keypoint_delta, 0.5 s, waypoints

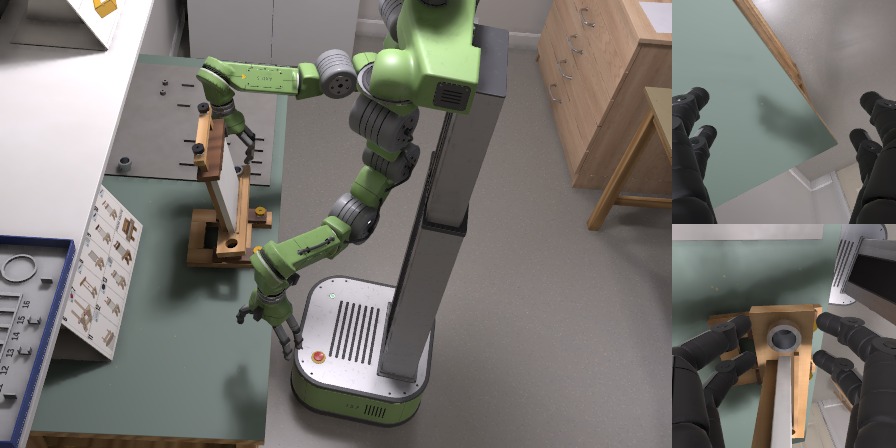R -134 1395 1418, 18 98 -10, 98 -18 2, 53, tips 18 -34 147, 18 35 147, -18 34 147, -18 -34 146. L -10 1430 899, 0 100 0, 79 0 -62, 124, tips 19 71 146, 18 -70 147, -18 -70 147, -18 70 147. Base. Camera 1579, 7 76 65, 100 -10 0

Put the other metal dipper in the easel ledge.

R495481587504498540469506478t500504501i500496500m500497501r500503501 L500500500503500497496500502t500499500i500500500m500500500r500501500 B500500500
